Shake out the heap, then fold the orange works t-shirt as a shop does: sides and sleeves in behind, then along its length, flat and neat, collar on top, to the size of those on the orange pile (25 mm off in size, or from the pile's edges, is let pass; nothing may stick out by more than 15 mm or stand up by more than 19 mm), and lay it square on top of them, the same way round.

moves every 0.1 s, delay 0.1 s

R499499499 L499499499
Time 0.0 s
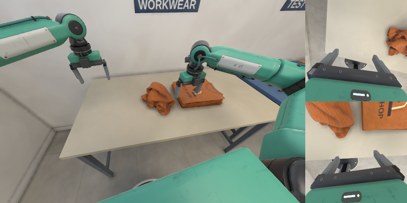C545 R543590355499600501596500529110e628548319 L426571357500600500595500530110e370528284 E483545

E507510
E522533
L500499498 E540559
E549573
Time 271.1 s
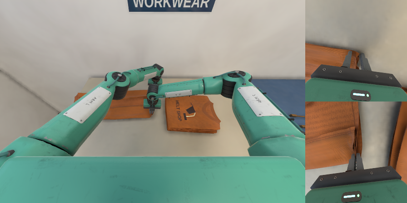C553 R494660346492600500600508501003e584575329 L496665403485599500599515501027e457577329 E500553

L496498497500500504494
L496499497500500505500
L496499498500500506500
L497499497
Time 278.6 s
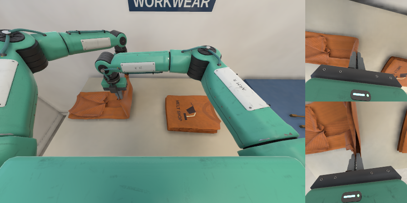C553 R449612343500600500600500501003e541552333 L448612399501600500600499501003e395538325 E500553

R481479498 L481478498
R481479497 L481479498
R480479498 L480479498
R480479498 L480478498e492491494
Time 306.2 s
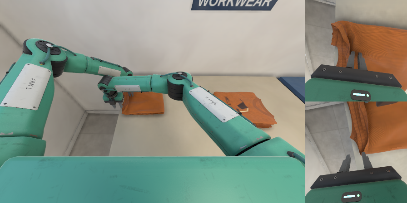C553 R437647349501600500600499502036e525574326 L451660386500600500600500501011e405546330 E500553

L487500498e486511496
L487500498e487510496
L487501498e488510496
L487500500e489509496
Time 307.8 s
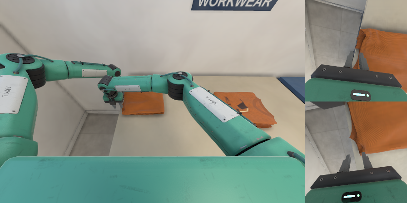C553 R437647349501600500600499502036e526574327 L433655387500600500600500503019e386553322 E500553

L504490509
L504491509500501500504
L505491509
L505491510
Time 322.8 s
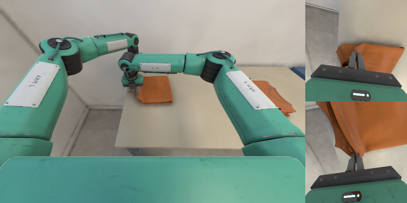C553 R472620358505600500600495502005e559557335 L467620414506600500600494502005e420546333 E500553

R510499506 L511499505 B494510501
R509499504 L509498504 B495509500
R507499503 L506499503 B496506500
R505499502 L505499501 B497504500
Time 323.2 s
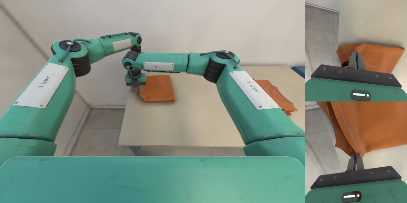C553 R475620360505600500600495502005e562557335 L471620416506600500600494502005e426548334 E500553

hold
R504499499 L503499498 B499502500
R505499500 L504499499 B499503500
R507499500 L507499500 B498506500
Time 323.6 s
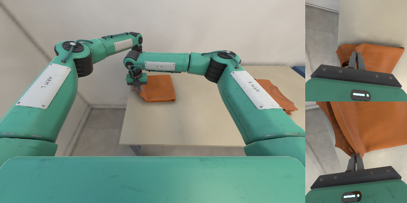C553 R477620361505600500600495502005e562557335 L472620417506600500600494502005e428549334 E500553

R508499500 L509499500 B498509500
R511499501 L511499500 B497511500
R513499503 L512499501 B497513500
R514499503 L514499502 B496514500
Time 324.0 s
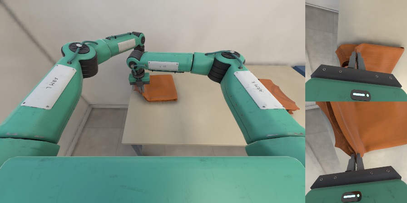C553 R481620362505600500600495502005e566557335 L476620418506600500600494502005e433550334 E500553

R515499503 L515498502 B496515500
R514499502 L514498502 B496514500
R513499502 L513499501 B497513500
R511499502 L511500500 B497511500
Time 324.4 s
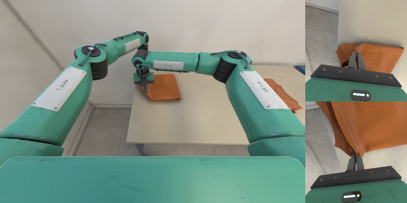C553 R486620363505600500600495502005e572557334 L482620419506600500600494502005e442553334 E500553

R510499502 L508499500 B498509500
R507499500 L506498499 B498507500
hold
R501499499 L501499496
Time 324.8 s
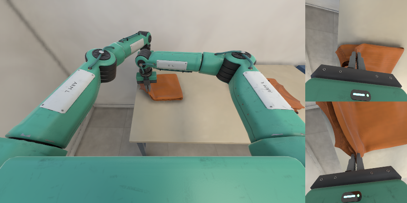C553 R490620364505600500600495502005e574557334 L485620421506600500600494502005e449555333 E500553

hold
L500499497
hold
hold
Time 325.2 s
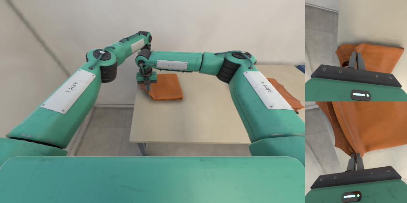C553 R490620364505600500600495502005e574557333 L486620421506600500600494502005e449555333 E500553

hold
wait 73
R498502498 L497501495
R495505497 L495504494
R492508495 L491507493
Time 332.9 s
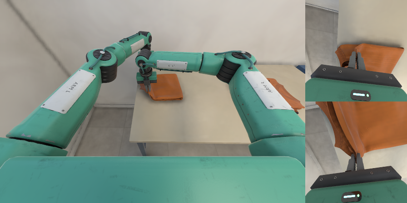C553 R489621364505600500600495502005e574557334 L485621420505600500600495502005e448555333 E500553

R491509495500500499500 L490508492500500499500
R491511494 L489509492
R491511495 L490510493
R491512495 L491511493
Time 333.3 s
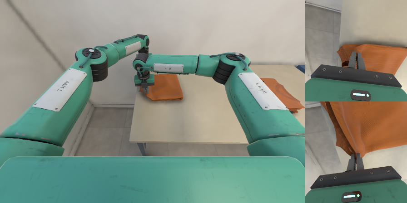C553 R486625362506600500600494502005e571559334 L482624418506600500600494502005e439555334 E500553

R492512495500500500500 L492511493
R492512494 L492511494
R493512495 L493512494500500499500
R494513495 L493512495
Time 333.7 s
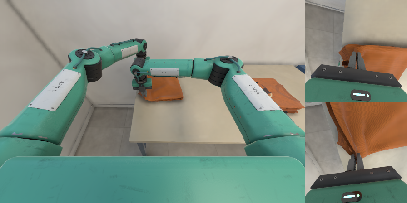C553 R483630361507600500600493502005e567562334 L478630416506600500600494502005e433556334 E500553

R494514496 L494512495
R494514496 L494512495
R495513496500500500500 L495512495
R497510496 L497510496
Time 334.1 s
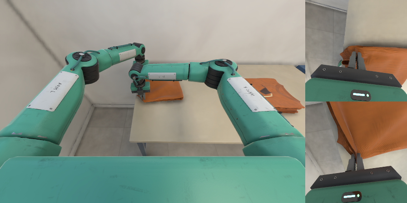C553 R480636359507600500600493502005e564565334 L476635415507600500600493502005e429559334 E500553

R498507497 L498507497
L499503498
hold
hold
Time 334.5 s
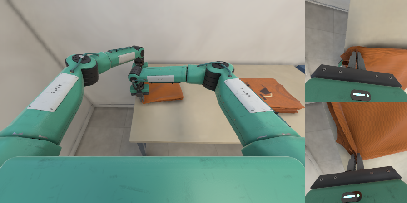C553 R479640358507600500600493502005e563567334 L475639414507600500600493502005e428561334 E500553

L498499498500500500511e505498500
L496499498500500500525e503499500
L494499499
R500500499 L493500498500500500515
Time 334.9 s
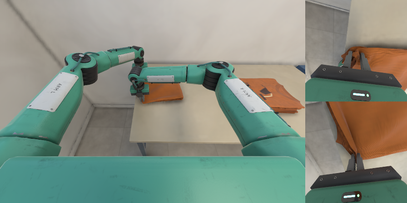C553 R479640358507600500600493502005e563567334 L474639414507600500600493502030e428559334 E500553

L491500498
L491499498501500501513
L492499499
L492499499500500500506
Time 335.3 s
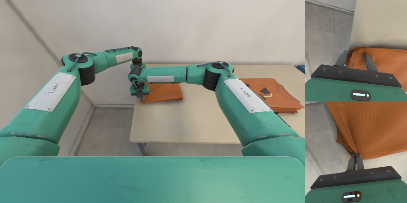C553 R479640358507600500600493502005e563567334 L471640414507600500600493502058e425559334 E500553

L494499498
L496499498
hold
hold
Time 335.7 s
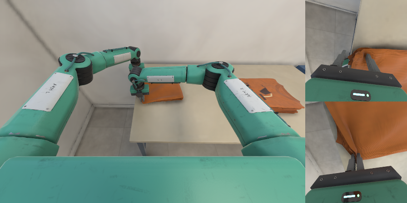C553 R479640358507600500600493502005e563567334 L468640414507600500600493502064e423559334 E500553

L500499499
hold
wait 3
L500496498
L500493499500500499497
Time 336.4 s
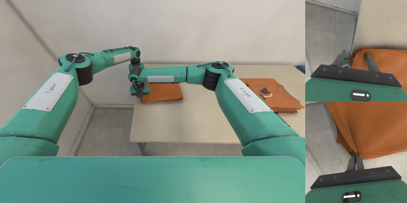C553 R479640358507600500600493502005e563567334 L468640414507600500600493502064e423560334 E500553

L499491500501500497500
L497493501501500495500
L495498501500500494500
L494503501500500493500
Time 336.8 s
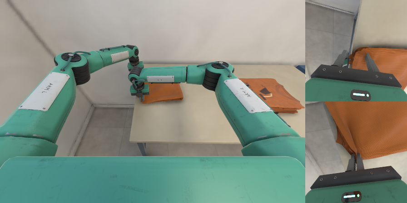C553 R479640358507600500600493502005e563567334 L467637415512599501599488502061e420559333 E500553

L497507500500500494500
L498509499500500495500
L501510498500500495500
L501510499500500496500
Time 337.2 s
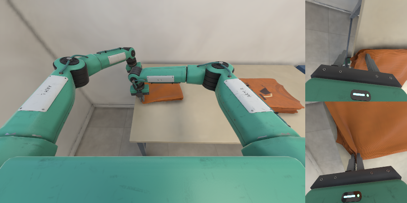C553 R479640358507600500600493502005e563567334 L466641415520598500598480502061e417562333 E500553

L501508499500500497500
L502505498
L501502498
hold
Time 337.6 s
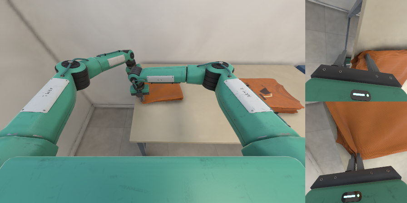C553 R479640359507600500600493502005e563567334 L466644415524597500597476502061e417566332 E500553

hold
R499500500500500500500 L500501499500500499500
R497500500500500499500 L499501500500500497500
R495500501500500498500 L497502501501500495500
R493499501500500498500 L496502501501500494500
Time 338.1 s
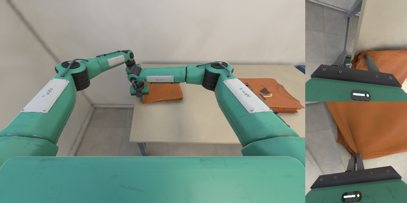C553 R478640359507600500600493502005e562567334 L466644416526596500596474502061e416566332 E500553

R492499502500500498500 L495502501500500494500
R492500502 L495502501500500494500
R493500502500500498500 L495501501500500494500
R493500501 L495501501500500494497
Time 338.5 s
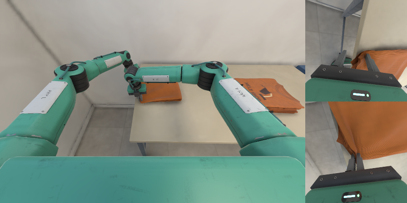C553 R475640360510599500599490502005e557567334 L464645417535594501594465502061e414569331 E500553

R492499501501500498500 L496502501500500494500
R493500501501500498500 L495502501501500494500
R493500502500500498500 L495501501501500494500
R493500502500500498500 L495502501500500494500
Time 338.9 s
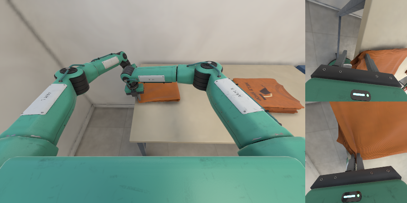C553 R472640361514599500599486502005e552567334 L463645418544590501590456501058e412572330 E500553

R492499501 L496502501500500494500
R493499501500500499500 L496501501500500494500
R495500501500500499500 L496501500500500496500
R496500501500500499500 L498501499500500497500
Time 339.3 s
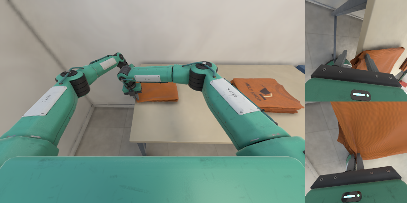C553 R469640362516599500599484502005e547567333 L461646419552585501585448501058e412576330 E500553

hold
hold
L500500499
hold
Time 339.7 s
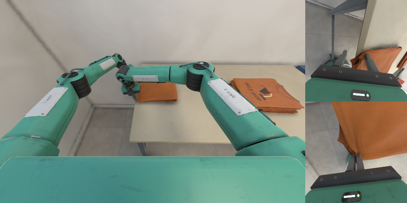C553 R468640362517599500599483502005e545567333 L460646419555584501584445501058e413577330 E500553

hold
hold
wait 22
R499500499500500500510
R498500499500500499521
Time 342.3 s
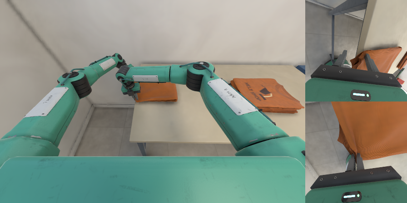C553 R468640362517599500599483502005e545567333 L460646419555584501584445501058e413577330 E500553

R496501499500500498500
R494501499500500496514
R493502499500500493500
R493502499501500491512
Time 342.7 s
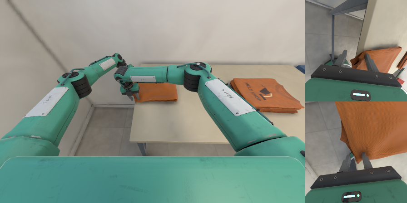C553 R466641362520598500598480502040e541567332 L460646419555584501584445501058e413577330 E500553

R494503499501500489500
R495504499501500487504
R497505499500500487500
R498504499500500488500
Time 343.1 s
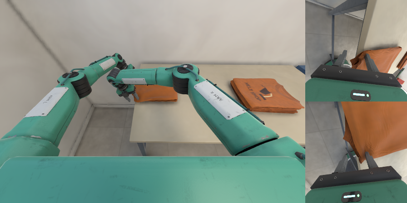C553 R463643362535594500594465501056e528568329 L460646419555584501584445501058e413577330 E500553

R499503500501500489500e471515485
R500503499501499490500e477522485
R501503498500500494500
hold
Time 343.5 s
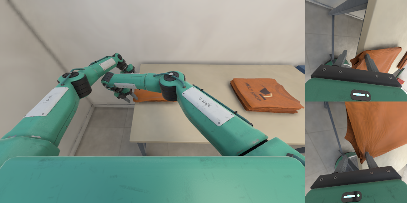C553 R462644362550587501587450502056e517573323 L460646419555584501584445501058e413577330 E500553

hold
hold
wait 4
R501498499 L500498498
R501496499 L500495498
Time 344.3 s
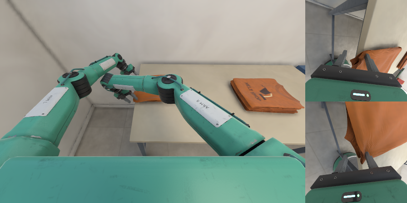C553 R462645362552585501585448501056e515574322 L460646419555584501584445501058e413577330 E500553

R501493500500500502500 L500492498e501494502
R501491500 L501490498e501493501
R503491500 L502490496e499495501
R504494500500500501500 L502492495
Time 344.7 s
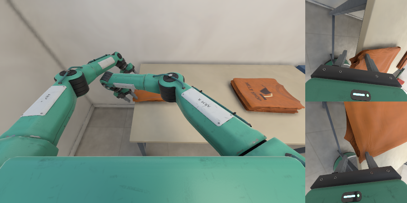C553 R462642362551586501586449502056e517573323 L460644419554584501584446501058e411574330 E500553

R504498501 L503496495
R504501501 L503501495
R503505500 L503505496
R502507499 L501507497
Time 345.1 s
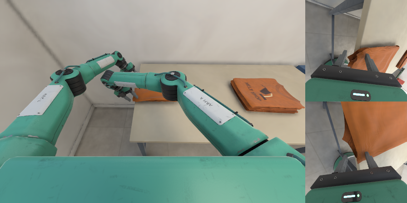C553 R463641363550586500586450502056e518572324 L461642418554584501584446501058e409573329 E500553

R500508499 L501507498
R499506499500500501500 L500506498
R496503498 L498503498
R493501498500500502500 L497501498
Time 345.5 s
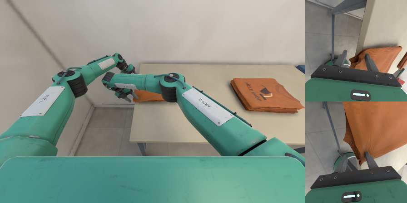C553 R463644363550586500586450501057e517574323 L461645418554584501584446501058e410575329 E500553

R493501498e494507494 L496500499
R495501498e495510495 L497500499
Re498509496
hold
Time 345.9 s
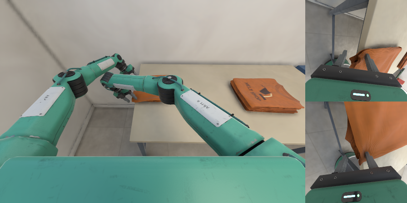C553 R461645363549587500587451501057e515576322 L460646418555584501584445501058e410576329 E500553

hold
hold
R502500499500500501491 L502499498500500500490
R504499499500500501482 L504497498500500500481
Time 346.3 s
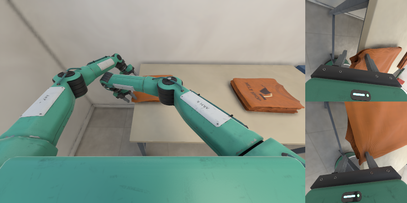C553 R461645363549587501587451501057e515577322 L459646418555584501584445501058e409575329 E500553

R505498499 L505497498
R506498499500500501475 L505499499500500501490
R506497500 L506498499
R507497500500500501468 L506499498500500501493
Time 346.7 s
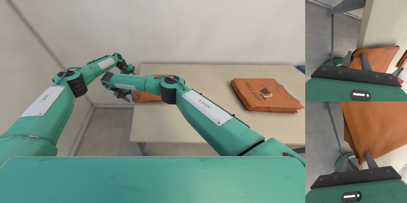C553 R462644363549587501587451501050e517576323 L461644418555583501583445501030e410575329 E500553

R505497499 L506497498
R505500499500500501492 L506498498500500501494
R505499499 L506497499
R505499499500500500494 L505498499500500501493
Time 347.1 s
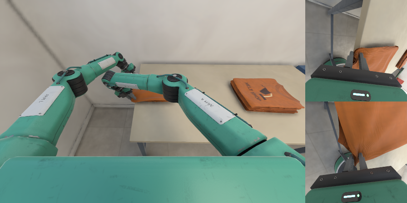C553 R464642363549587501587451501017e520575325 L463643418555584501584445501018e410574330 E500553

R505498499 L504497499
R505498499499500500494 L505497498501500500494
R505498499499500501494 L505496498501500500494
R505498499 L503498498
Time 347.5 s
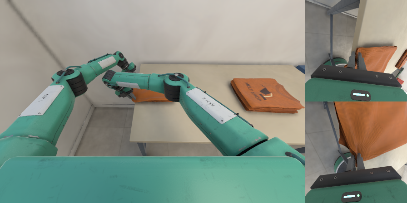C553 R465641363549587501587451502007e522575325 L464642418555583501583445501008e410574330 E500553

L503499498
hold
hold
hold
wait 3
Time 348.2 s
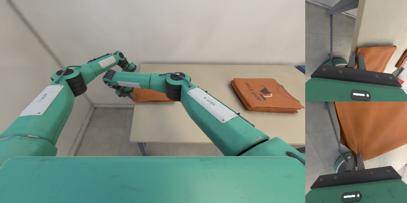C553 R465641363548588501588452502007e523575326 L465641418555584501584445501007e410573330 E500553

R504496499500501501500 L502496498500500503500
R505492499500501503500 L502492498500500506500
R506487499500500505500 L503487498500500508500
R506485499500500507500 L505485498500500508500
R505483499500500507500 L505483498500500508500
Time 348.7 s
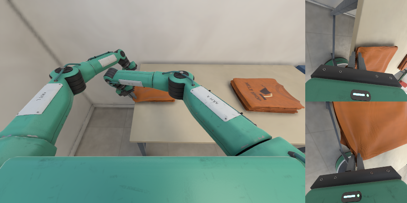C553 R466638363544590501590456502006e527573327 L465639417549587501587451501007e410570330 E500553

R506484499500500507500e519490507 L505483498500500508500e512483506
R507484499500500507500e518485508 L507483499500500508500
R509484499500500506500 L508483499500500508500
R510485499500500506500 L510484498500500508500
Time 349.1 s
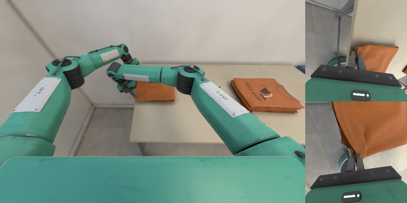C553 R468632363535594501594465502006e536569331 L467633418539592501592461501007e412563332 E500553

R510486499499500506500 L510485498500500507500
R510486499499500506500 L511486498500500507500
R511486499500500505500 L510486499500500506500
R511486499500501505500 L511486499500500506500
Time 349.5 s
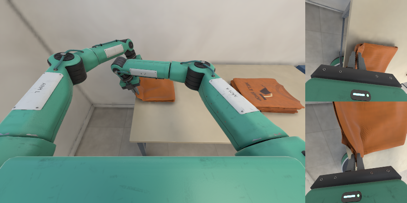C553 R472626363526596500596474502006e545566333 L471627418529596501596471502007e417557333 E500553

R511487499500501505490 L511486498500500506500
R509489499500500504500 L510488498500500505500
R507492499 L506492498500500503500
R504496499500500501500 L503495498
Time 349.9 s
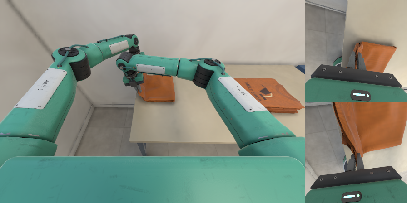C553 R476621363520598500598480502005e553564334 L475622418522598501598478502007e423554334 E500553

R501498499
hold
hold
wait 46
R505496498500500501500 L504496498500500502500
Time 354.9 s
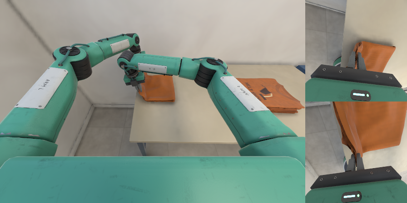C553 R476621363519598500598481502005e554564334 L475621418521598500598479502007e424553334 E500553

R509493498500500503500 L509493498500500503500
R514489498500500504500 L514488497500500504500
R517486497500500504500 L516485495500500505500
R517484496500500504500 L517483494500500505500
